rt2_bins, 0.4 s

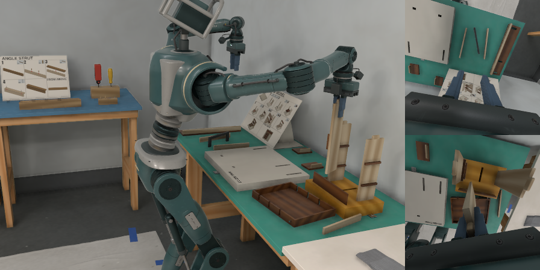R 508 -332 339, 1 -1 -100, 40 -92 1, 9. L 399 330 394, 0 0 -100, 0 100 0, 36. Base. Camera -489 -1543 744, 35 88 -32, 93 -35 3

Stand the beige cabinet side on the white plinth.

0 104 197 138 129 129 227 255 128 128 128 128 128 128 171 128 128 128
